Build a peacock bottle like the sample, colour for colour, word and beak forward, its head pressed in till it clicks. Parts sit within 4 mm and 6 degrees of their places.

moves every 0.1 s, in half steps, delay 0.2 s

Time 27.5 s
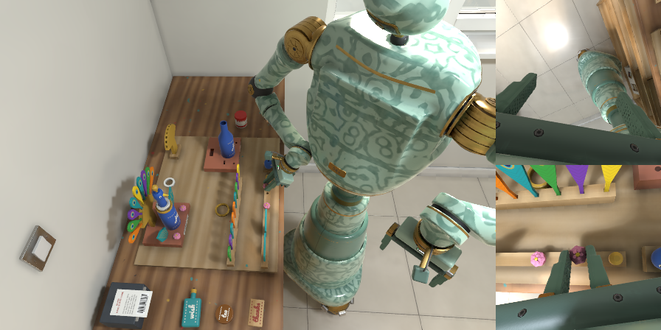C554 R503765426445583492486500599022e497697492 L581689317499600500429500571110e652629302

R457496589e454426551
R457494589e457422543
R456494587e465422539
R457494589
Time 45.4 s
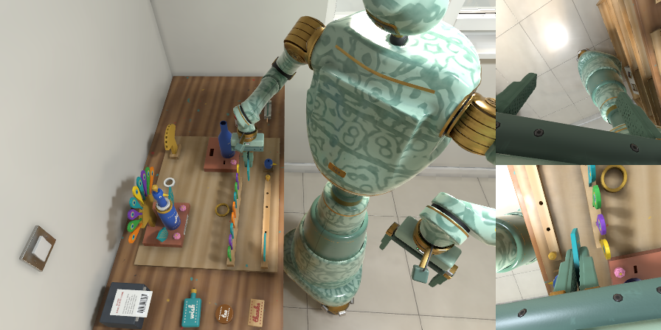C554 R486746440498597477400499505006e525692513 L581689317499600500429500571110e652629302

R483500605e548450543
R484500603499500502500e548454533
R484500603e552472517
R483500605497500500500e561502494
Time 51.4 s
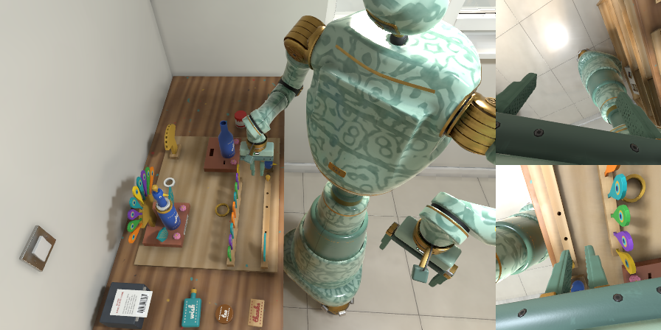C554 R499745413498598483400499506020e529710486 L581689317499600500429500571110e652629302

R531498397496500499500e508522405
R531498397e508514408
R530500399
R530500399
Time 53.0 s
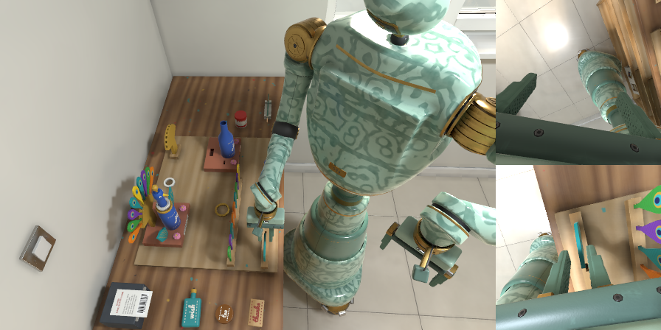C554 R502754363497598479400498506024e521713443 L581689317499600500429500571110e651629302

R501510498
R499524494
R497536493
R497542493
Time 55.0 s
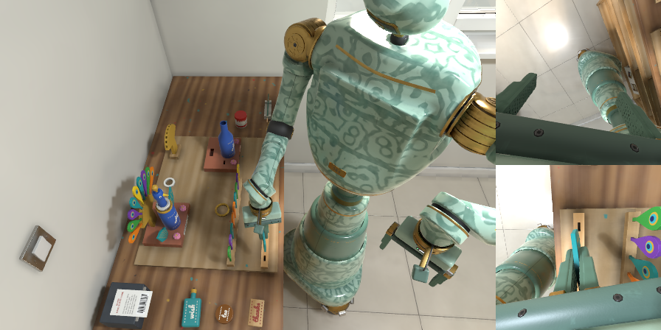C554 R500745365505598479404499472006e513711443 L581689318499600500429500571110e651629302

R474454565500428497500e401468550
R470472577500428497500e403460566
R466486586501428496500e422460573
R463494594502428497500e434458576
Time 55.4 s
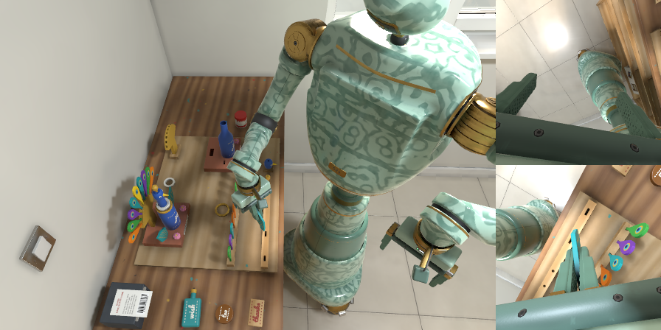C554 R494732379517597485438499422006e495705453 L581689317499600500429500571110e652629302

R461498597502428497500
R461500597501426496500e460458572
R461500597501426496500e466456569
R458500598501428498500e472454568
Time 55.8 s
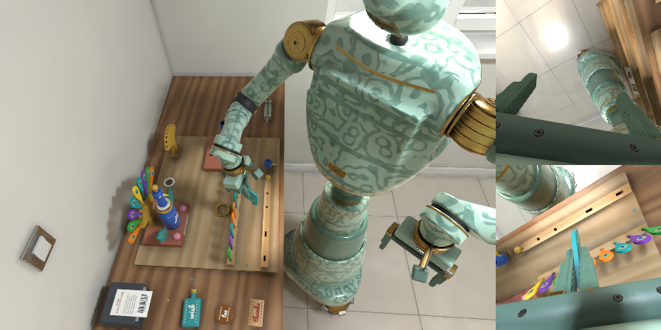C554 R487732397524597497481501402006e484696469 L581689317499600500429500571110e652629302

R457500597501430498500e477456564
R458502595502430497500e485458560
R460508592502428497500e493462556
R461518587501428498500e500468552
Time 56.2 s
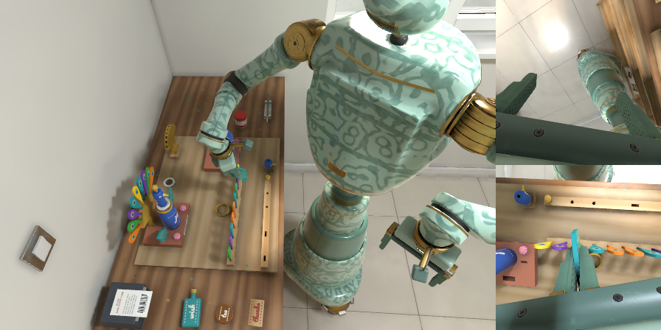C554 R478732419524596511536502407006e479687484 L581689318499600500429500571110e652629302

R464532580501428498500e515490542
R466546574501428498500e531514532
R469560566503430500500e539522525
R469570559503430500500e546530518
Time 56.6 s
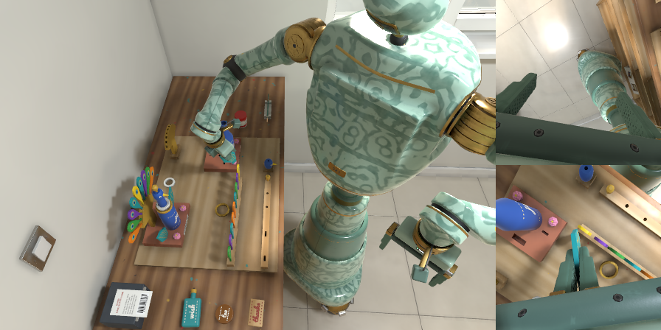C554 R469737437517596524579501439006e482685493 L581689318499600500429500571110e652629302

R472570551502436501500
R477566543502446501500
R487556525502468501500
R497546508499488502500
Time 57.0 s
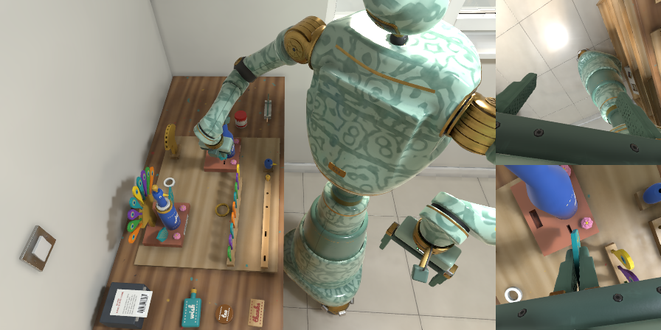C554 R462752450504595531599500485006e492691497 L581689318499600500429500571110e651629302

R500526500
hold
R501500498500500500500
hold
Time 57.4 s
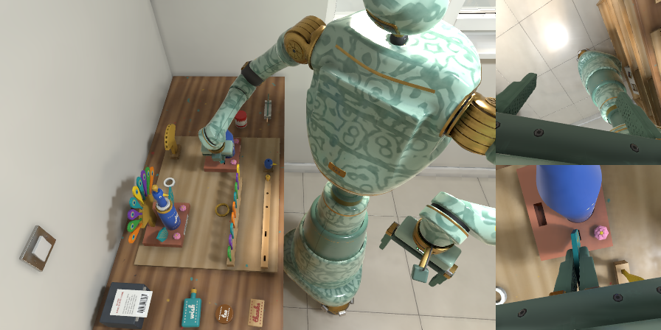C554 R461760452501595532600501495006e495693496 L581689317499600500429500571110e651629302

hold
R503500500
hold
R502504501
R502508501
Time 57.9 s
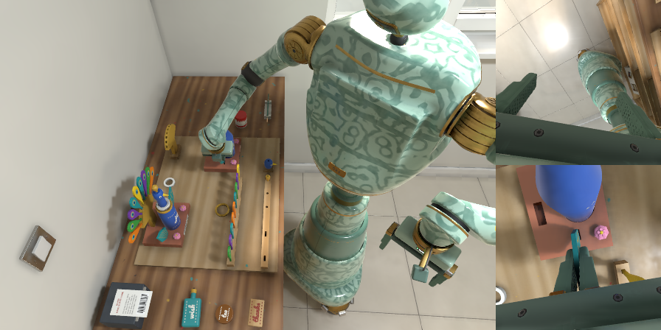C554 R461760452501595532600501495006e495693496 L581689318499600500429500571110e651629302

R500508500
R501504498
R501502496
hold
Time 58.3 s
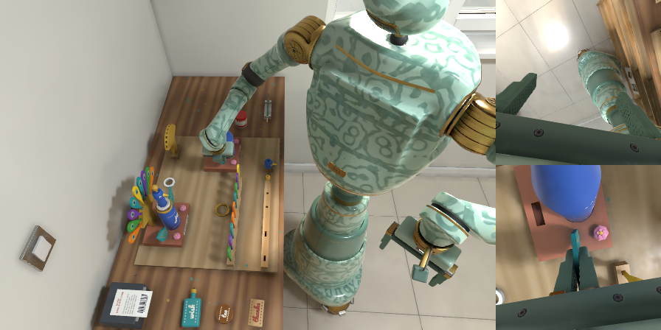C554 R461761452501595532600501495006e495694495 L581689318499600500429500571110e651629302

R500504500493500500500
R500506503487500501500
hold
R502500501497500500500
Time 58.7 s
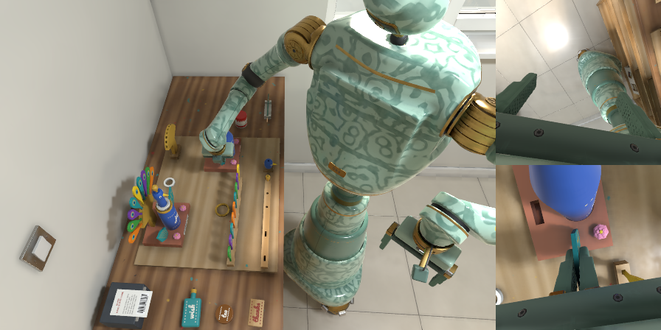C554 R461762452501596528600501495006e496694497 L581689318499600500429500571110e651629302

hold
R500500500
R500500500498500499500
R500504503490500500500
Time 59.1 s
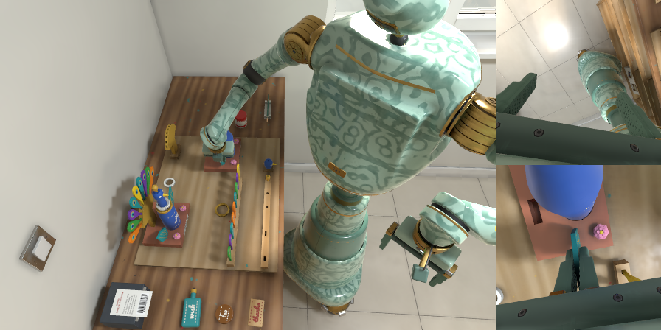C554 R461762452501596527600501495006e497693498 L581689318499600500429500571110e651629302

R501506506484500501500
R500508507484500501500
R500510507490500500500
R499508504
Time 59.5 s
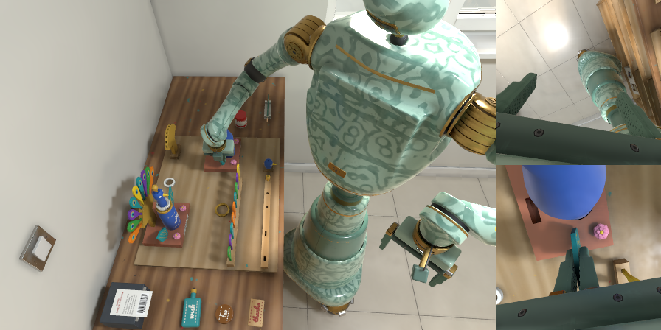C554 R462764453500598517600500495006e499692502 L581689318499600500429500571110e651629302

R500504503500500500514
hold
hold
hold
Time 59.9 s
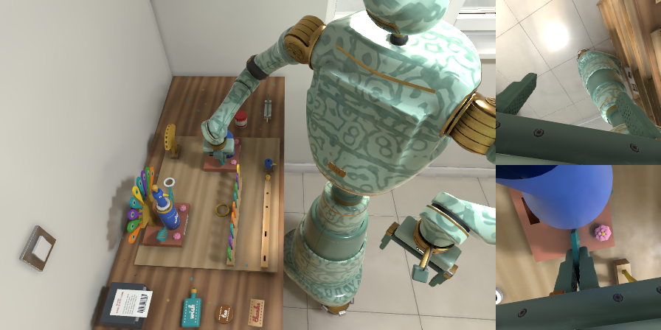C554 R461765453500599515600500495019e500692503 L581689317499600500429500571110e651629302

R501496498
R501480496
R501462496
R500448493
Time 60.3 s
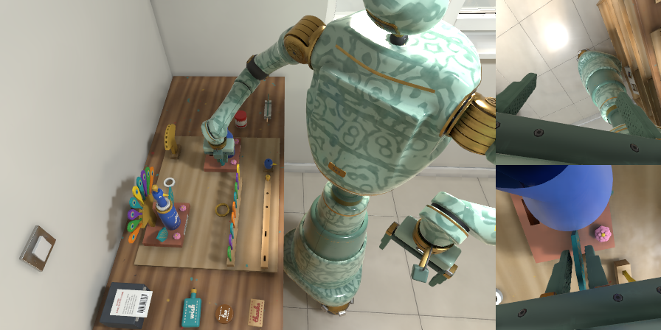C554 R462764453500599516600500495020e499691503 L581689318499600500429500571110e651629302

R499440487500504500500
R499448470499520502500
R500464451499538502505e479510471
R500484437498552503500e485526455
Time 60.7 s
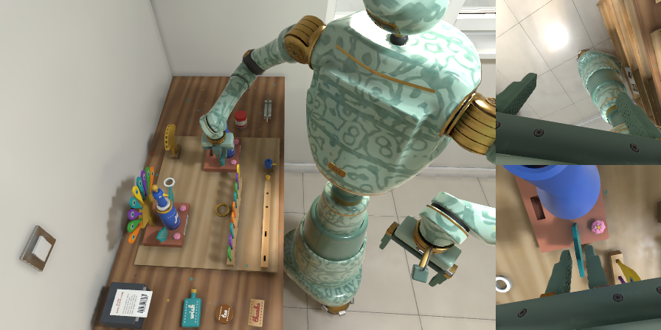C554 R461752450500599515600501492020e494686504 L581689318499600500429500571110e651629302

R501500432497560505511e491534450
R503514433494564505500e500538448
R501522435494564505511e506538446
R500526437497564505500e510536444
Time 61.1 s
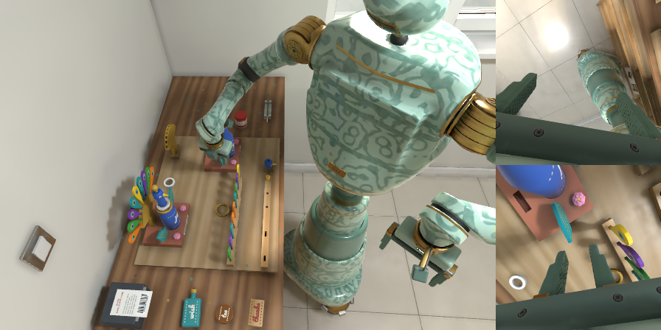C554 R462750437502599512588504453031e492693493 L581689317499600500429500571110e651629302

R500528437497564505512e514536442
R500530437495564507500e517534444
R500530437495562507511e520532443
R500530437494562505500
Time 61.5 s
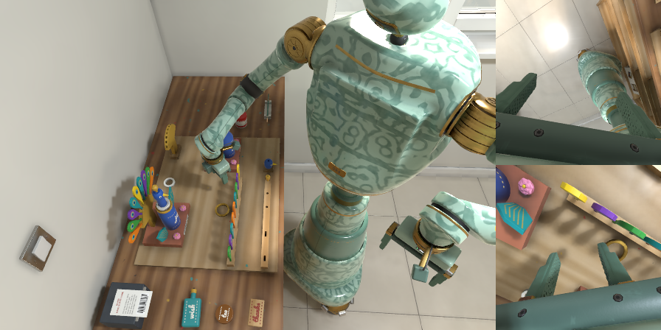C554 R462756422503600507555504416054e495701480 L581689318499600500429500571110e651629302

R501532440495562507507
R501542447495554507500
R499550456497544505500
R500546476498524503500
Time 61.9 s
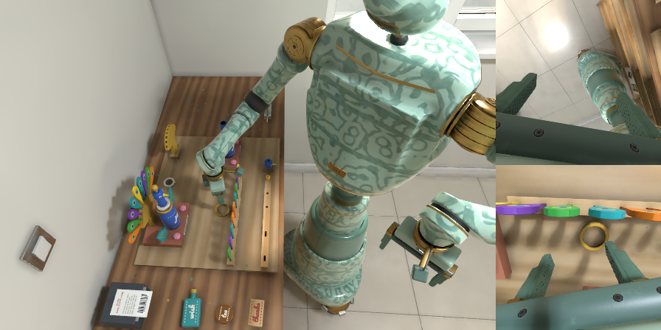C554 R462764409501600503510502401072e499706467 L581689318499600500429500571110e651629302

R499536494
R500520503499500502500
R500506503
hold
